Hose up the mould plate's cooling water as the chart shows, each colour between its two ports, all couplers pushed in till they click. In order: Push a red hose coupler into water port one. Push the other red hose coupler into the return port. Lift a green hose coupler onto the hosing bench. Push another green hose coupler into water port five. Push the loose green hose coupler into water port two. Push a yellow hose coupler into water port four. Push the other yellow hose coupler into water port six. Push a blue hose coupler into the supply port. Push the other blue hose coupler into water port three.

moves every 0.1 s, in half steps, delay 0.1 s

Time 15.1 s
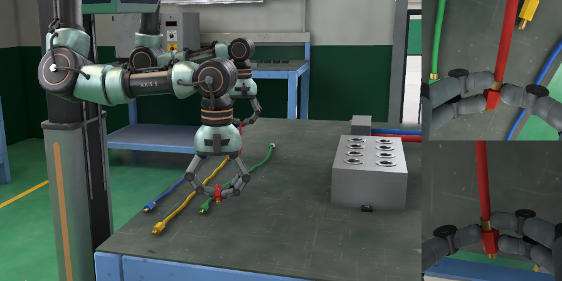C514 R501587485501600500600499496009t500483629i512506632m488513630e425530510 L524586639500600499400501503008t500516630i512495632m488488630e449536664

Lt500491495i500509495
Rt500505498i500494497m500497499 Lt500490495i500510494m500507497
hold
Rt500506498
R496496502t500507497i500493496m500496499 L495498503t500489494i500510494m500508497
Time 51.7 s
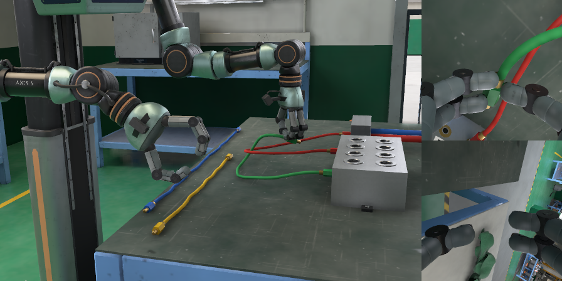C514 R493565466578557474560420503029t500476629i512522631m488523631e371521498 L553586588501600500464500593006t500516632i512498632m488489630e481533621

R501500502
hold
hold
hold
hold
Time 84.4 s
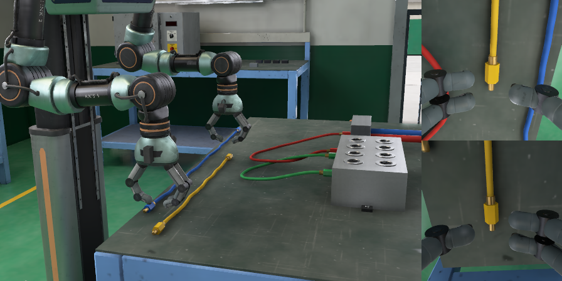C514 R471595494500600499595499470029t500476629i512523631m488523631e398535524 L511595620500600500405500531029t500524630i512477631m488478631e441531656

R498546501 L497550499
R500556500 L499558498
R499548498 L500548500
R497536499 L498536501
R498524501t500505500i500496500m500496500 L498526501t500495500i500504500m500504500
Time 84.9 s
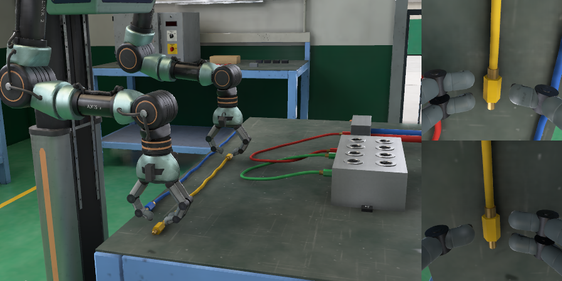C514 R471605494499600500595501469029t500476629i512522631m488523631e399536525 L511605619500600500405500531029t500524630i512477631m488478631e441532653

R498516501i500495500m500495500 L498516501t500494500i500505500m500505500
R500510500t500505500i500495500m500495500 L500510500i500505500m500505500
Rt500503500i500495500m500495500 Lt500497500i500505500m500505500
Rt500502500i500495500m500495500 Lt500498500i500505500m500505500
R498500501t500502500i500495500m500495500 Li500505500m500505500
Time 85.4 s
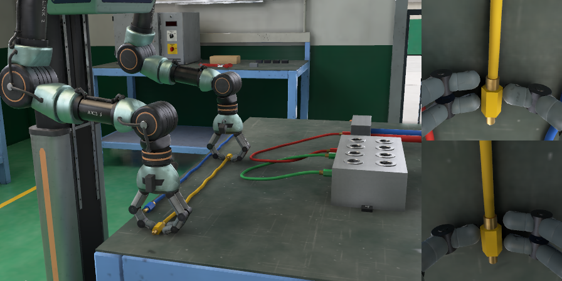C514 R471609494500600500595500469019t500482630i512517631m488518631e400536525 L511609619500600500405500531018t500518629i512482630m488483630e441532652

Rt500503500i500495500m500498500 Lt500502500i500505500m500500501
Rt500498500i500495500m500501500 Li500505500m500499500
Rt500501499i500499499m500498499 Li500505500
Rt500506496i500496497m500494497 Li500505500
Rt500512493i500493495m500490495 Li500505500
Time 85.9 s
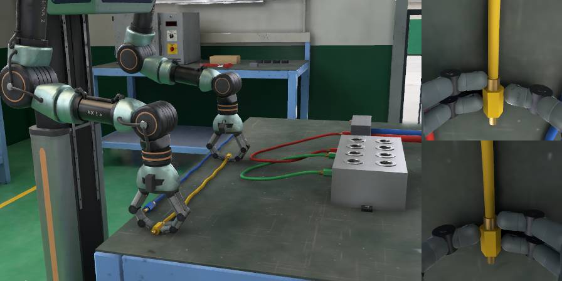C514 R471609494500600500595500469015t500482630i512512631m488515631e400536525 L511609619500600500405500531015t500519629i512490630m488485630e441532652

Rt500509495i500494497m500493497 L497502502i500505500
Ri500493497m500492497 Li500505500
R499490503t500508496 L496494501i500505500
R499480503t500509496 L494484499i500505500
R501470504i500493497m500492496 L497472495i500506499
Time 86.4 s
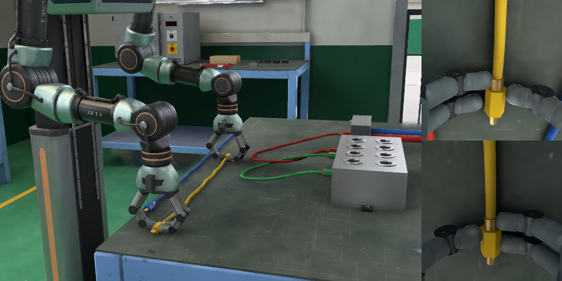C514 R471609494500600500595500469011t500484629i512511629m488513630e400536525 L511609619500600500405500531015t500521630i512493631m488484630e441532652

R502460506t500510495i500492497m500491497 L497460495t500495499i500503498m500502500
R502438511t500511494m500491496 L494436492t500493498i500503497m500503499
R503416512 L495414489t500492498i500504497m500504499
R503416512t500512493i500492496m500491496 L493412490t500493497m500504498
R502428511t500514492i500490495m500490495 L494426492t500493497i500507497
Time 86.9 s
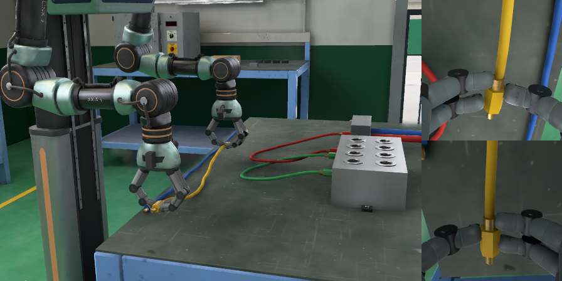C514 R472596496500600500595500469010t500484630i512510630m488512630e399536527 L510596617500600500405500531011t500518630i512494632m488486630e439531652

R502456506500500500500 L497456495i500507496m500504498
Rm500489495 Lt500496498i500505497m500501500
Lt500496498i500505497m500502500
hold
L498498501 B500501500
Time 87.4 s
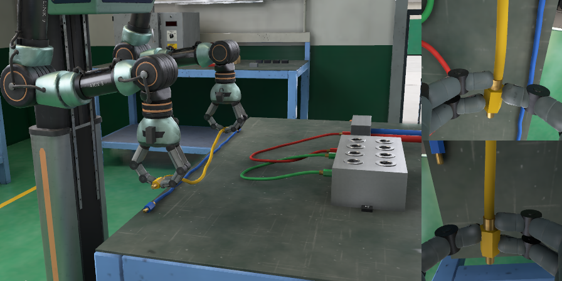C514 R472586497500600500595500469010t500484630i512510630m488511629e400536528 L510586616500600500405500531009t500517630i512494632m488487630e439531651

Lt500495498i500506497 B502508503
B506520508
B511535513
B514548517
B516557520
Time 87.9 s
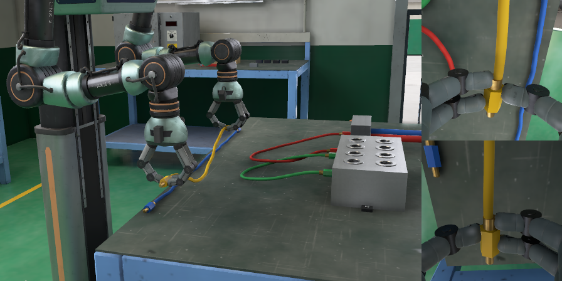C514 R480586505500600500596500472010t500484630i512510629m488511629e410536538 L515585625501600501404501528009t500517630i512494632m488487630e445531662

B516559521
B516557520
B515552518
B512542515
B508529511
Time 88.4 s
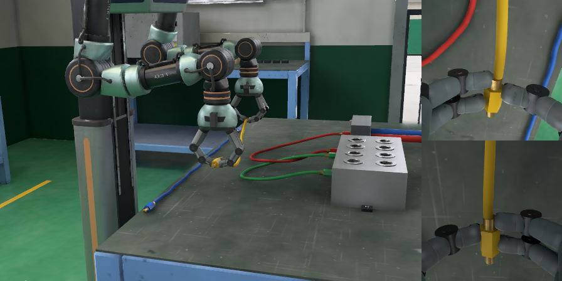C514 R506586534500600499598500478010t500484630i512510629m488511629e432536559 L532586657500600500402500521009t500517630i512494632m488487630e458531686

B504514505
hold
hold
hold
hold
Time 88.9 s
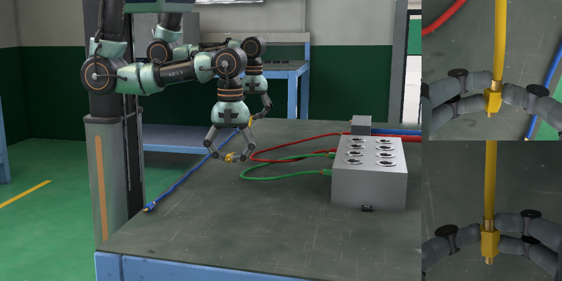C514 R510586539500600500598500480010t500484630i512510629m488511629e434536562 L534586662500600500402500520009t500517630i512494633m488487630e459531688

hold
hold
Lt500494497i500507496m500503499
Lt500495498
hold
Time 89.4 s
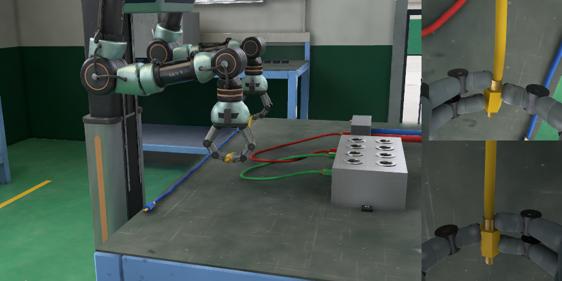C514 R510586539500600500598500480010t500484630i512510629m488511629e434536562 L534586662500600500402500520009t500516630i512494633m488487630e459531689

hold
Lt500494497i500508496
R505498502500494500500 L504500500500502500500
R518500500500480500500 L514498493500508500500t500493496i500508495m500504498
R535500498500462500500 L528498485500514500500
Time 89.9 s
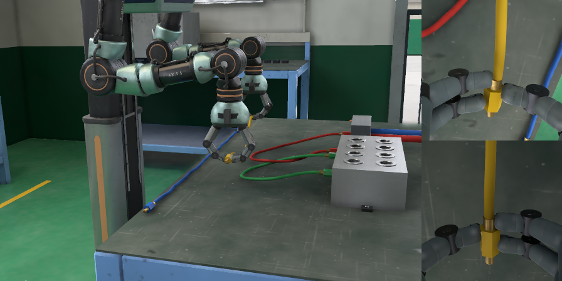C514 R511586539500600500599500483010t500484630i512510629m488511629e436536562 L535586662500600500402500521009t500516630i512494633m488487630e461532688

R550502497500446500500 L541498479500520500500t500492496i500509495m500505498
R559502497500436500500 L549500477500524500500
R562502497499432498500 L551498476500526500500t500491495i500510494m500506497
R562502497499434498500 L551498476500528500500t500490495m500507497
R560502498499434498500 L548498475500526500500i500511493
